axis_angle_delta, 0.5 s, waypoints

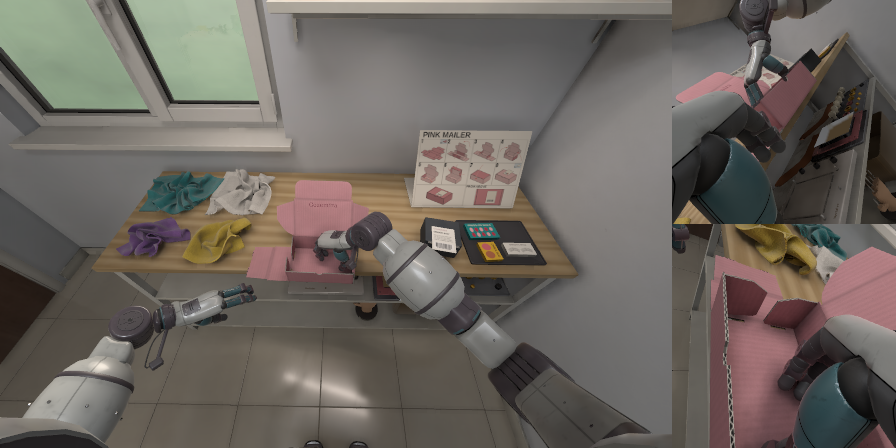R 590 23 783, -1 0 -100, 55 84 -1, 57, tips 21 20 153, 30 97 155, 6 96 155. L 437 319 753, 37 -36 -86, -39 78 -49, 100, tips 21 2 153, 30 -118 154, 6 -118 154. Base. Head 1 50. Camera 138 1 1515, 65 1 -76, 2 -100 0

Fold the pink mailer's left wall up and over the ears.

right position: -0.1 -0.2 -1.4; rotation: -0.83 0.55 -0.03 2.3; gripper: 6.0; thumb: 0.0 0.0 0.1; index: 0.0 0.6 0.1; middle: 0.0 0.1 0.1
left position: 5.2 -3.4 -8.3; rotation: -0.90 -0.43 0.01 12.1; gripper: 6.7; thumb: 0.0 -1.6 0.0; index: 0.0 1.9 0.0; middle: 0.0 1.9 0.0
base: 0.0 0.0 0.0
